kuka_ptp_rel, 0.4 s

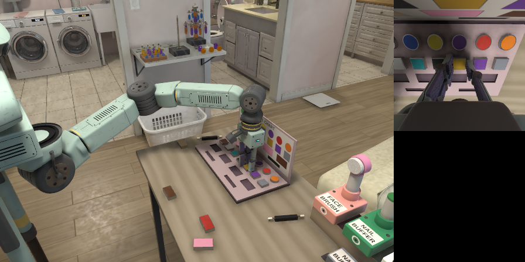R joints -18 103 90 75 77 94 135, 792 -211 877, 1 0 -100, -22 -97 0, 27. Torso joints 587. Base. Camera 202 -755 1492, 49 70 -52, 81 -59 -3

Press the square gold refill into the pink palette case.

PTP_REL {A1 -0.12, A2 0.72, A3 -0.77, A4 -0.27, A5 -0.66, A6 0.79, A7 0.15}
GRIP(41.9)
